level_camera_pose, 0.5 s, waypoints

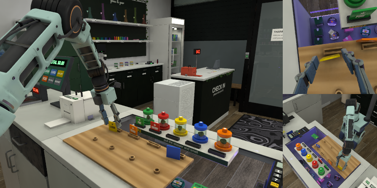R -145 363 866, 16 96 24, 83 0 -56, 65. Base. Camera 420, 0 25 97, 100 1 0
R464591466516596524583500444065 B500500500

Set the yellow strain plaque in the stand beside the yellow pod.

R464591466516596524583500444045
